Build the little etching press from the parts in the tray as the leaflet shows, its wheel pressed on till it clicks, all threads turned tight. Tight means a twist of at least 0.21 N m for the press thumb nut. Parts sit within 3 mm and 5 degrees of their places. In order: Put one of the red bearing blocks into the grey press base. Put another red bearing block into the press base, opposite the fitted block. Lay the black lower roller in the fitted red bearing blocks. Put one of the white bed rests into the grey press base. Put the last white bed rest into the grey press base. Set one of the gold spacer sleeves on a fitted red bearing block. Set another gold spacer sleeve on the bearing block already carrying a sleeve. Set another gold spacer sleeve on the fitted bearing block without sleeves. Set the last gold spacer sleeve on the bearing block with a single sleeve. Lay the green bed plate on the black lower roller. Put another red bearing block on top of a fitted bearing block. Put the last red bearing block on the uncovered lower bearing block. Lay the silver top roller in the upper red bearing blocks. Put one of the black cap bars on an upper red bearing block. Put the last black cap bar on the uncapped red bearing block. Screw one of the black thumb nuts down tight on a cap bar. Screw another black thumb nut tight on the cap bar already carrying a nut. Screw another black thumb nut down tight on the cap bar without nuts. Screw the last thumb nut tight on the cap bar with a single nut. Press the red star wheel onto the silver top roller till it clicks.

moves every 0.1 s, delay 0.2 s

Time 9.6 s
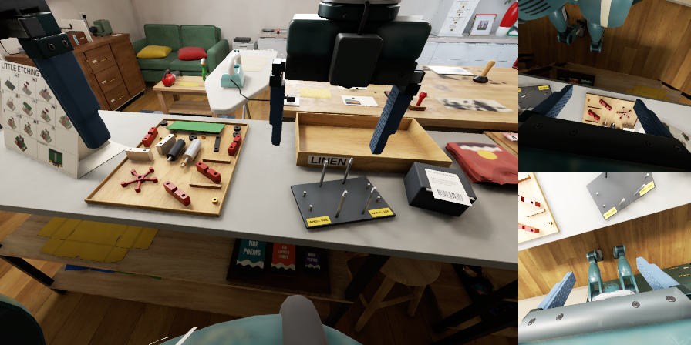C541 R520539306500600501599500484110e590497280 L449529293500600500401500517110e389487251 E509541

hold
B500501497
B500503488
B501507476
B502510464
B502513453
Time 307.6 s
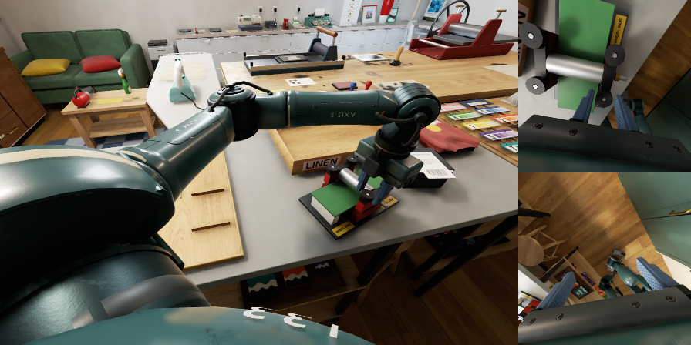C542 R615559223500600500483500401110e612532154 L564594332502600500554499416037e489548342 E541542

L500500500500447500500
L500500500500455500487
L500500500500491500500
L500500499500530500500
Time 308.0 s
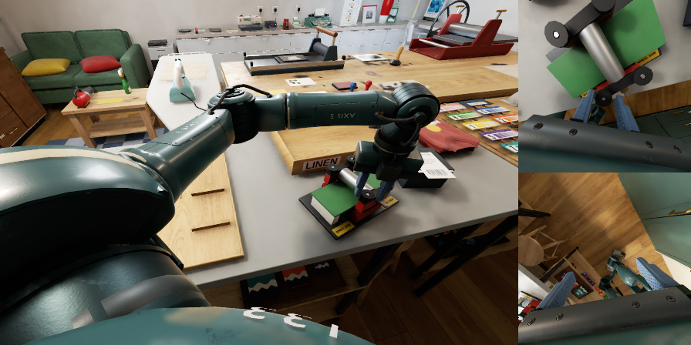C542 R615559223500600500483500401110e612532154 L564594332502600501598498479037e489549342 E541542

L501500499500550500500
L501500499500554500500
L501500499500554500493
L501500499500554500504
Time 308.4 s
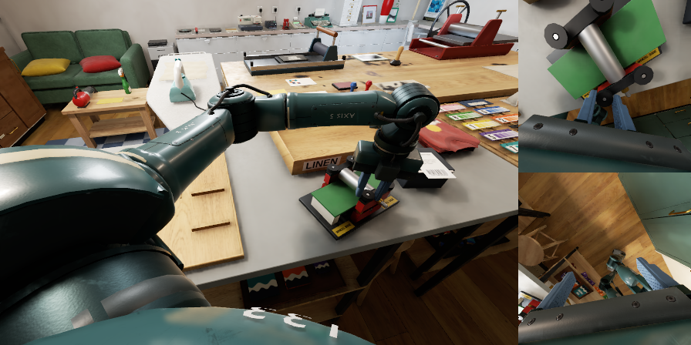C542 R615559223500600500483500401110e612532154 L564594332502600501591499458029e489549342 E541542

L501500500500554500500
L501500500500554500500
L501500500500553500500
L501500500501553499500
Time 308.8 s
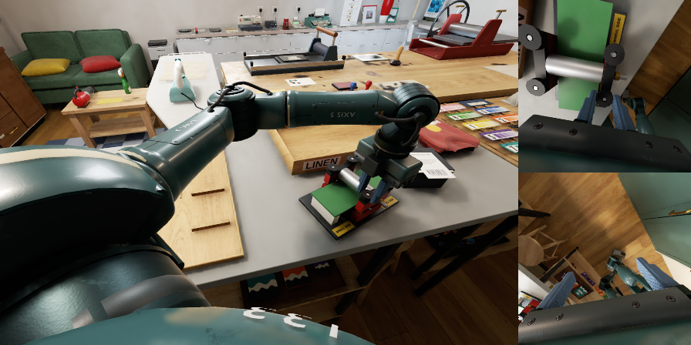C542 R615559223500600500483500401110e612532154 L564595332502600500534500406029e489548342 E541542

L501500500501553499500
L501500500501553500500
L501500500501553500500
L501500500500553499500
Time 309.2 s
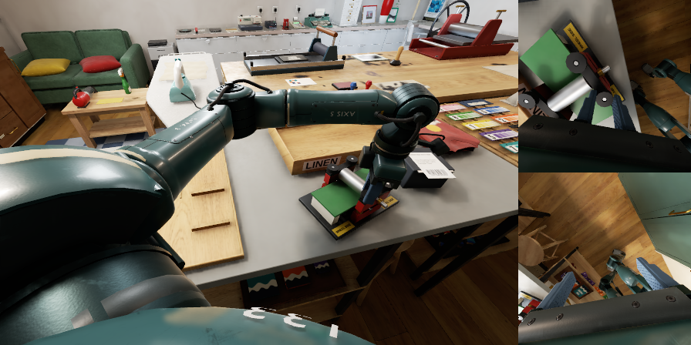C542 R615559223500600500483500401110e612532154 L564595332502600500457501409029e489547343 E541542

L501500501500553499500
L501500501501553499500
L502500501501553499500
L502500501501553499500
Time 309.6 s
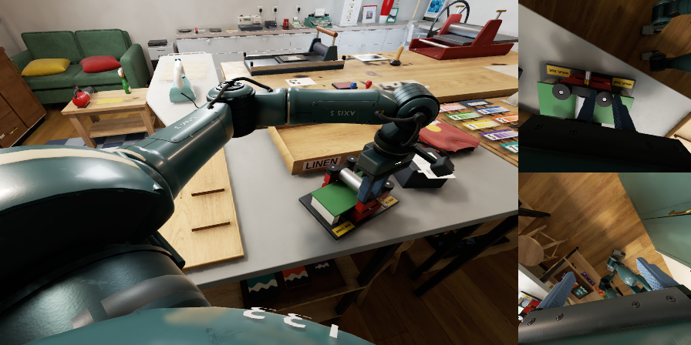C542 R615559223500600500483500401110e612532154 L564595332501600500406501466029e489546343 E541542

L502500501500553499500
L502500501500553499500
L502500501501553499500
L502500501501553499500
